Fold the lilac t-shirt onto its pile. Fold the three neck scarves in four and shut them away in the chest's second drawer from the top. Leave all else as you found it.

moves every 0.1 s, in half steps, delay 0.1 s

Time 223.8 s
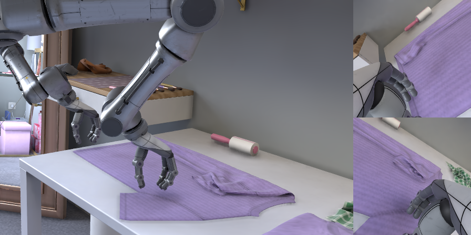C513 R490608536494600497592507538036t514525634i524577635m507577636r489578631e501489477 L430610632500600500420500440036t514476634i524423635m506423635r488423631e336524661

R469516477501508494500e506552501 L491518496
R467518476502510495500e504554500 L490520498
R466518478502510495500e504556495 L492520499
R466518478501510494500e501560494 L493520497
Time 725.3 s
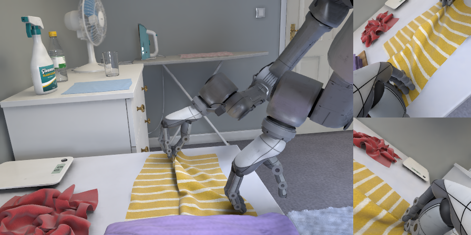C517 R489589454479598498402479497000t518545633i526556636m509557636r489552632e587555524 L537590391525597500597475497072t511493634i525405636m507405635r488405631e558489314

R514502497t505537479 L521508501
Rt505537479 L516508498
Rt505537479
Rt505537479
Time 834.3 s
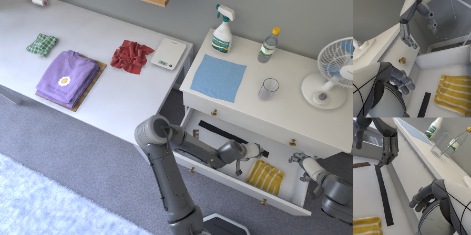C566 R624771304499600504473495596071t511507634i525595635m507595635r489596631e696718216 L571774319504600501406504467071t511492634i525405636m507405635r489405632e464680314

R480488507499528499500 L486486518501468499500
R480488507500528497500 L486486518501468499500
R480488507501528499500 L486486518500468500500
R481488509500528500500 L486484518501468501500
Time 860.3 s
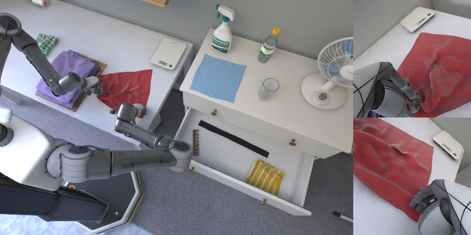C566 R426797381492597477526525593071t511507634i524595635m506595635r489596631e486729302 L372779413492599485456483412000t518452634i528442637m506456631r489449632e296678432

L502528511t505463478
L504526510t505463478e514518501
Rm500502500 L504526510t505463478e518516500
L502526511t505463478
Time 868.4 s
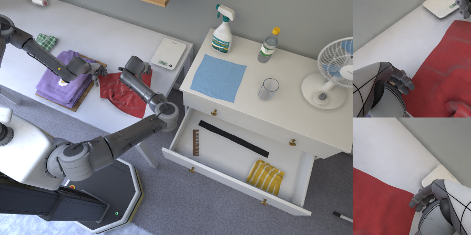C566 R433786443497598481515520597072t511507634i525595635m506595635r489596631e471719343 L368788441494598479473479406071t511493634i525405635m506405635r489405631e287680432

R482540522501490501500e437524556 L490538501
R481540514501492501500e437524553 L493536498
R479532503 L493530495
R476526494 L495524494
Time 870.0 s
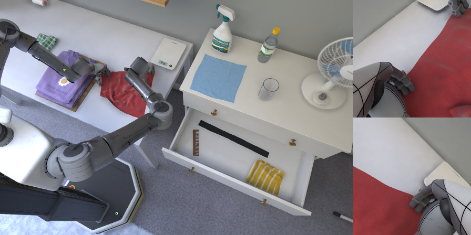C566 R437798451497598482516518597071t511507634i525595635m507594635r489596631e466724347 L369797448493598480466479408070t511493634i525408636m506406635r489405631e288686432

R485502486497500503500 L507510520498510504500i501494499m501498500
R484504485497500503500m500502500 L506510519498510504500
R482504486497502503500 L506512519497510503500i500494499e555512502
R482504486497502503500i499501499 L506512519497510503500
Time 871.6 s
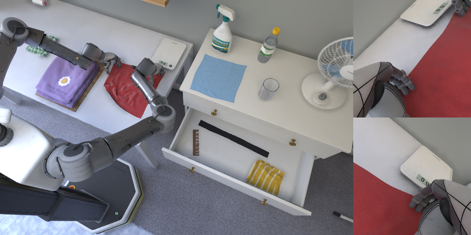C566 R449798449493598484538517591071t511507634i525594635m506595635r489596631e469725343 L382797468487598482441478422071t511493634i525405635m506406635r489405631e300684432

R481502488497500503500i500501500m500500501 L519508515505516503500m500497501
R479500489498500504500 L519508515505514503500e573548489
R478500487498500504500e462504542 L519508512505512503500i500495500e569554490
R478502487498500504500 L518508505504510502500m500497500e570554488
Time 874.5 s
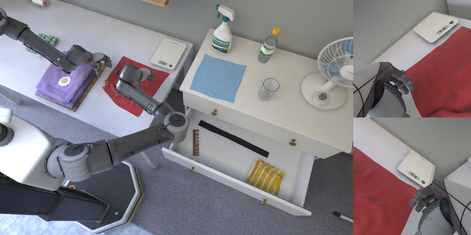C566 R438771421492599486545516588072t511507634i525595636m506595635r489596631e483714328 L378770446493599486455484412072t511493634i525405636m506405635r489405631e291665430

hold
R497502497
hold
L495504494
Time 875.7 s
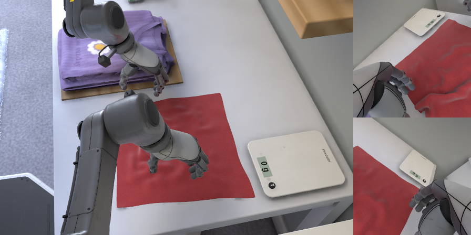C554 R500682351483599497597517515072t511507634i525595636m506595635r489596631e453626259 L475690413480598499402480495072t511493634i525405636m506405635r489405631e421582478

R496502500 L454540499501514506500
L454544499501514506500
L458546498501514506500
L466550497503514506500
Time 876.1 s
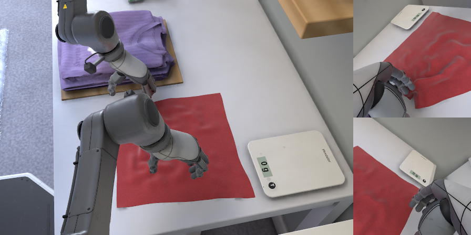C554 R500682351483599497597517515072t511507634i525595636m506595635r489596631e453626259 L468697413477597501403477504072t511493634i525405636m506405635r489405631e420587480

L477554494502512504500e531538469
L485552493500510504500e529536471
L490542497
L492526501
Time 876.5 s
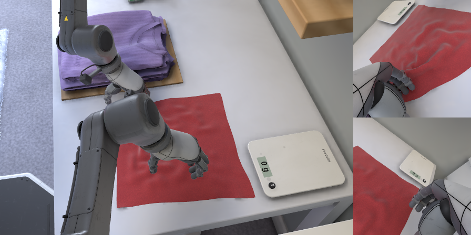C554 R500682351483599497597517515072t511507634i525595636m506595635r489596631e453626259 L464707412474597503404474512072t511493634i525405636m506405635r489405631e422594479

L492514501
hold
hold
L486510503502498502500i501499500
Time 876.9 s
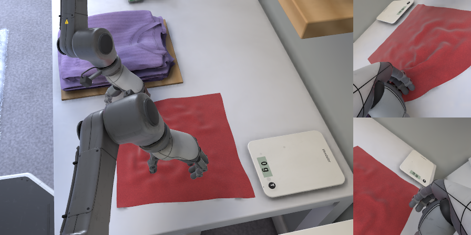C554 R500682351483599497597517515072t511507634i525595636m506595635r489596631e453626259 L465708411475597503404475512071t511493634i524406636m506405635r489405631e422597479

L480510502502496502500
L472510503502494504500
L468510501502492504500
L466510501502490504500
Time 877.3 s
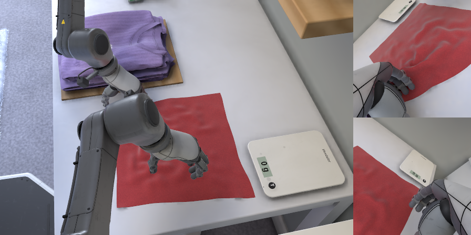C554 R500682351483599497597517515072t511507634i525595636m506595635r489596631e453626259 L462708411476597502403475508072t511493634i525404635m506405635r489405631e421598480

L466510501502490504500i500502500
L464510502502492504500
L464510502502492504500
L466510497502492504500e518508480
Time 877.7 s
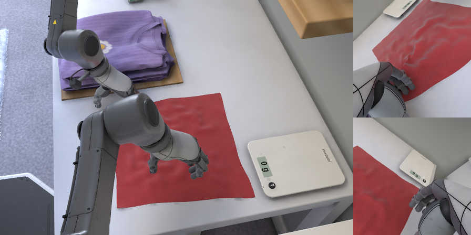C554 R500682351483599497597517515072t511507634i525595636m506595635r489596631e453626259 L456708411475597500403475501072t511493634i525405635m506405635r489405631e420600482

L468510497502492502500e518508480
L467510495502492504500
L465508495502490504500i500502500
L465508495500490504500
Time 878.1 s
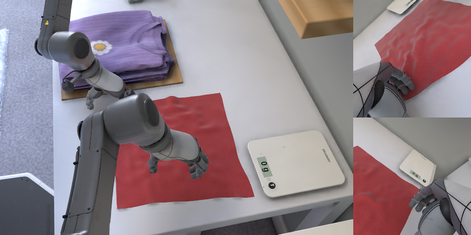C554 R500682351483599497597517515072t511507634i525595636m506595635r489596631e453626259 L451708410476597498403475494072t511493634i525405635m506405635r489405631e419602482

L468510497500492502500
L472508497502494502500m501500501
L478508496502496504500
L484508498502498504500i500500501
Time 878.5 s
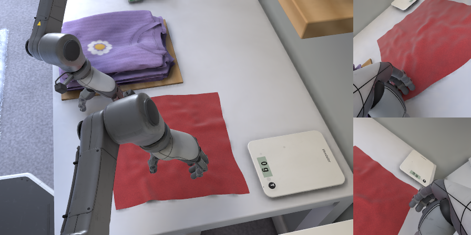C554 R500682351483599497597517515072t511507634i525595636m506595635r489596631e453626259 L447709410476597497404476489071t511493634i525406635m507405635r489405631e419605483

hold
hold
hold
L492500501
L494488501m499500500
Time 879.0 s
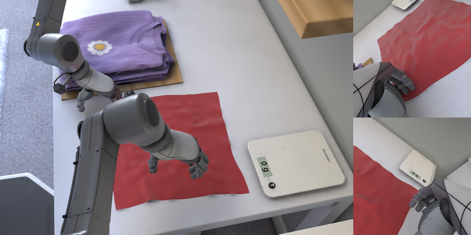C554 R500682351483599497597517515072t511507634i525595636m506595635r489596631e453626259 L446708409475597497404475488071t511493634i525406636m507405636r489405631e419605482

L498472500i500499500e513462489
L500462500e511454489
L508466501502500500500e511460487
L520474502502500498500e512468483
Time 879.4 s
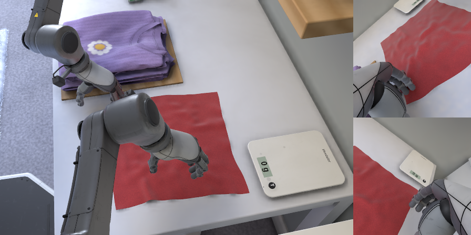C554 R500682351483599497597517515072t511507634i525595636m506595635r489596631e453626259 L447701409475597497404475488072t511493634i525405636m506405636r489405631e419599483

L530482503502500496500
L537486504502498496500
L539486506504498496500
L539488504504498496500
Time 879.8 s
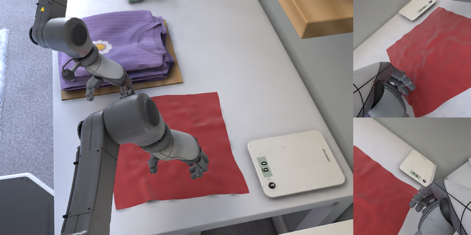C554 R500682351483599497597517515072t511507634i525595636m506595635r489596631e453626259 L455696410478597497403478487072t511493634i525405636m506405636r489405631e419593482

L539488504501498494500
L537488504501498494500e520488476
L528492503502498496500e520492478
L518496502e518500480
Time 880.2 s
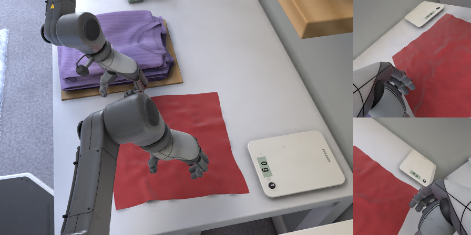C554 R500682351483599497597517515072t511507634i525595636m506595635r489596631e453626259 L465692411482598497403482485072t511493634i525405636m506405636r489405631e420589481

L506500501502500498500
L498502500
hold
hold
hold
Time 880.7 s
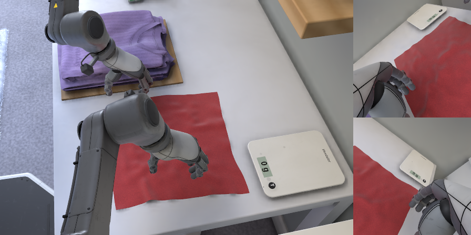C554 R500682351483599497597517515072t511507634i525595636m506595635r489596631e453626259 L468692412483599497403483485072t511493634i525405636m506405636r489405631e420588480

hold
L492508499
hold
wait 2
R496510502500500498500t501503500i500497500m500497500r500497500 L502506502502500500500t500498500i500501500m500503500r500503500
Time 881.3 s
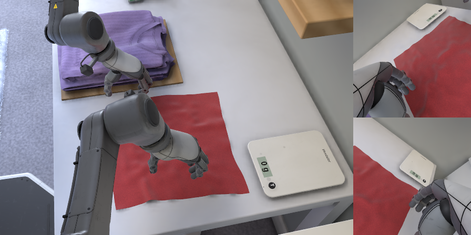C554 R500682351483599497597517515072t511507634i525595636m506595635r489596631e453626259 L467692412483599497403483485072t511493634i525405636m506405636r489405631e420589480

R498518504502500496500t501505500i500495500m500495500r500495500 L511510505502500498500t501497500i500502500m500505500r500505500
R501526508501498494500t501505500m500495500 L521514508502500496500t501497500m500505500r500505500
R501532510501498492500t500504500m500499500r500497500 L529518511501498494500t501496500i500502500
R501536510501500492500t501515499i499492500m500496500r500498500 L531518511501498492500i500503500
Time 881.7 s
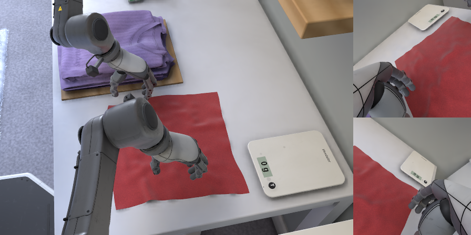C554 R501686352487599498598513516063t512511634i525590636m506591635r489591631e452629260 L472693413486599498402486484065t512490634i525407636m506410636r489410631e420590480

R501536510501500492500t500501500i500499500m500499500 L529518511503500492500
R501534510501498490500m500499500 L529518511503500494500i500503500e525524471
R501536510501498490500i500503500 L529518511501498494500t500496500i500500499m500502500
R501536508501498492500e508526537 L531516511501498492500t500499500m501500500
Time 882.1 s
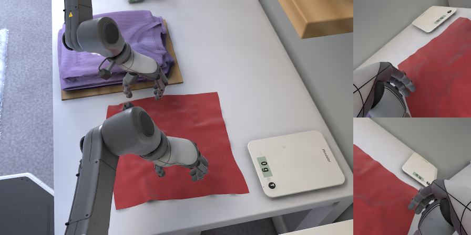C554 R503693354494600499598506517058t513514634i525589636m506589635r489590631e451635261 L480697415491600499402491483061t512487634i525410636m506411636r489410631e421593480

R499538506501500494500 L529520509501500492500t500501500i500501500
R500536504501500494500 L527522507503500494500
R498536502499500494500 L523526508503498494500t500501500
R498538500499500494500 L519534504501500494500
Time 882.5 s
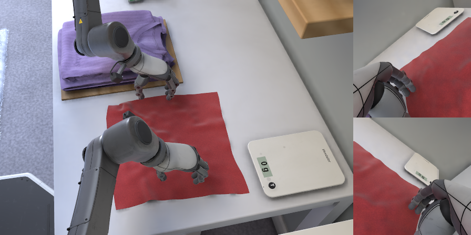C554 R504701355498600500598501517059t512513634i525589636m506589635r489590632e449640263 L488700417496600500402496483060t512487634i525411636m507411636r489410631e422597479

R498538500501500494500 L516538502501500494500e527550465
R498538500 L510540501501500494500e526550463
R496538500500500498500 L506540501
R496530500 L500534502
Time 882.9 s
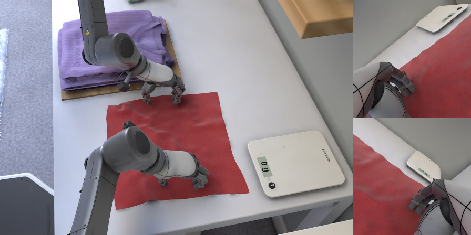C554 R505709355502600501599498517059t512513634i525589636m506589635r489589632e447645263 L492708418501600500402501483060t512487634i525411636m507411636r489410631e424604477

R496522498 L496526502
R496512498 L494516501
hold
Lm499500500
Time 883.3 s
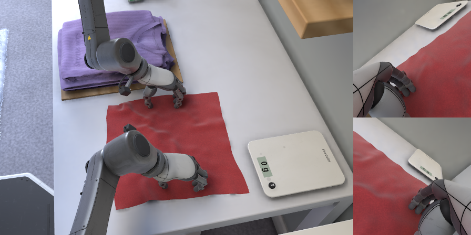C554 R504711355502600501599498517059t512513634i525589636m506589635r489589632e446647264 L493711418501600500402501483060t512487634i525411636m507411635r489410631e424608476

hold
Rt500502500i500499500m500499500r500498500 Lt500499500i500501500m499502500r500502500
Rt501505500i500495500m500495500r500495500 Lt501495500i500505500m500505500r500505500
Rr500495500 Lr500505500
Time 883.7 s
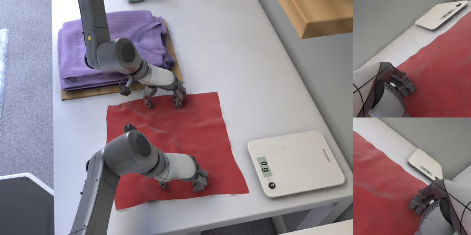C554 R504711355501600501599499517059t512513634i525588636m506589635r489588632e446647264 L493711418501600500402501483060t512487634i525412636m506412635r489411631e424608476

Ri500495500m500495500r500495500 Li500505500m500505500r500505500
Ri500496500m500496500 Li500505500m500504500r500504500
Rt501505501
Rt500502500m501500500r500498500 Lt501495500
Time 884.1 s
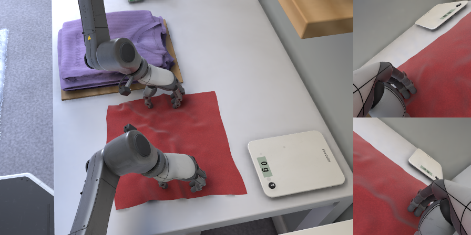C554 R504711355501600501599499517052t513514634i525582636m506582635r489583632e446647264 L493711418501600500402501483054t512487634i525416636m506418635r489418631e424608476

Rt501518498i500491498m500496499r500495500
Rt503532493i499483496m500492498r500494500 Lt501494500
Rt503536492i499482496m500490498r500495500 L494512501502500500500
Rt498492502i501509502m500504501r500504500
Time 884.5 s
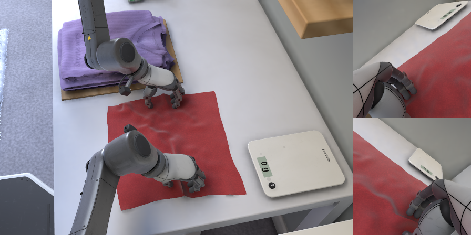C554 R504712355501600500599499517020t516536630i524569633m506576633r489577632e446647264 L493711418501600500402501483052t513486634i525417636m506418635r489418631e424608476

Rm500508502 Lt501492499i500504499m500502499r500502500
Ri501516503m500510503 Lt502477497i499512498m500506499r500505500
Rt498486502i500508501m500504501 Lt503465492i498518496m500510498r500506500
Rt498488501i500502500m500500501 Lt503470493i499514497r500506500
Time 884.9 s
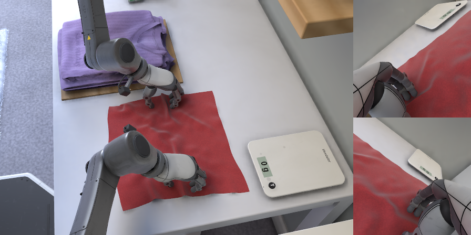C554 R505711355502600501599498517038t515527633i525581636m506583635r489582632e446648264 L493711418501600500401501483035t514476633i524426634m506423634r489422631e424608476

R498500498500500500500t498487501i500499500m500499500 L496498498500500500500t500486496i500509498m500508499r500507500
Rt498488502m500499500 L494496499t498496500i500506500m500507500r500508500
Rt499493501 Lt498498501i500505500m500506500r500507500
Rt500501500 Lt499496499i500505499m500505499r500506500
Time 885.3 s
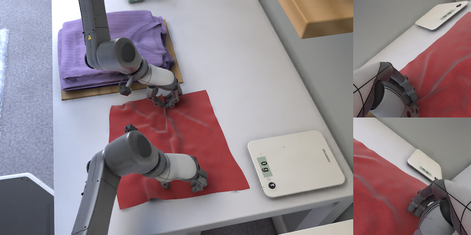C554 R505711355502600501599498517050t513515635i525581636m506582636r489582632e446647264 L493711418501600500402501483002t518454628i524439632m506433633r489431632e424608477

Rt501503500 Lt499494498i499507498m500505499r500506500
Rt501504500 Lt499496499i499505499m500504500r500505500
Rt501504500 Lt499496500i499506499r500504500
Rt501504500 Lt498500501i500504500m500501501r500503500
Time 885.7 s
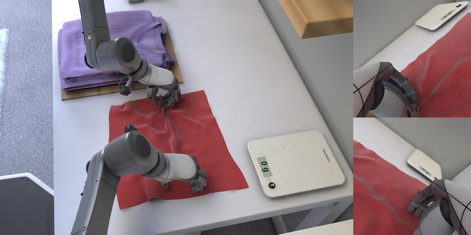C554 R505711355502600501599498517047t513518635i525581636m506582636r489582632e446647264 L493711418501600500402501483000t518454630i524439633m506439633r489438632e423608477

Rt501503499 Lt498503502i500503500m500500501r500503500
Rt500502499 Lt498504502i500502500m500500501r500503500
Lt498505502i500501500m500500501
Rt500499500 Li501499501r500502500
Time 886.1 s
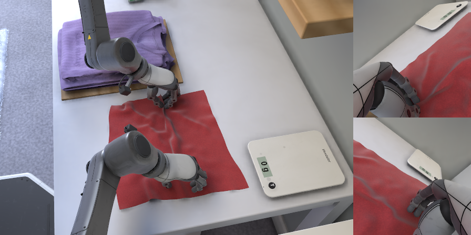C554 R505711355502600501599498517044t514521634i525581636m506582636r489582632e446647264 L493711418501600500402501483001t517457632i524441634m506439634r489442632e423608477

Lt499503501
Lt499507502i501492501m500494501r500491499
Lt498509502i500489501m500490501r500491499
Lt498511501i500487501m500488501r500488500
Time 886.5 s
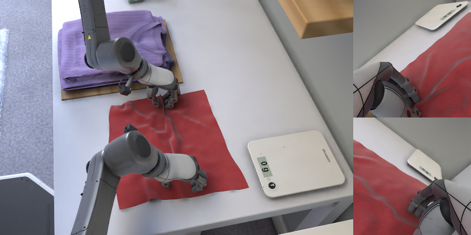C554 R505711355502600501599497517045t514520634i525581636m506582636r489582632e446647264 L493711418501600500402501483012t516464634i525436635m506436635r489438631e423608477

Lt498511500i500489500m500489500r500489500
Lt498511500i500489500m500489500r500488500
Lr500489500
Lt499504500
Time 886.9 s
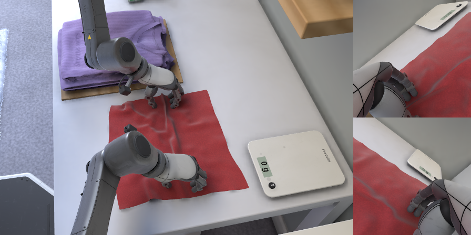C554 R505711355502600501599497517045t514520634i525581636m506582636r489582632e446647264 L493711418501600500402501483040t514477635i525421636m506421635r489423631e423608477

hold
hold
L492502501i500501500m500501500
R496504500498498500500 L490498499t500503500i500498500m500498500r500497500
R494504501 L486498499
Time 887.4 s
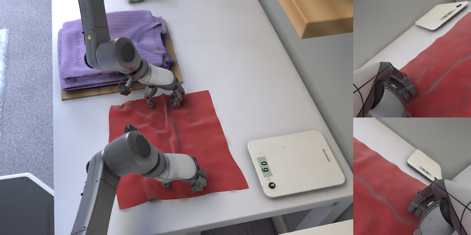C554 R505711355502600501599497517045t514520634i525581636m506582636r489582632e446647264 L493711418501600500402501483045t514479635i525419636m506419635r489418631e423608477

R494506501 L484504500502500500500
L486510499
R494508501 L490514499
L494514501
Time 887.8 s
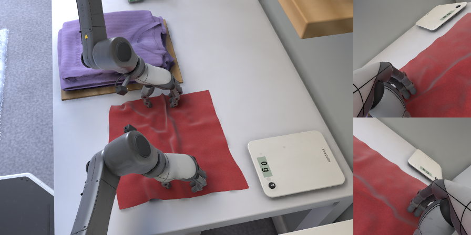C554 R505711355502600501598498517044t514520634i525581636m506582636r489582632e446647264 L491710418502600500402502483049t513482635i525417636m506417635r489416631e423608478

R496510500 L494510501
R496510500t500499501 L494510501
hold
hold
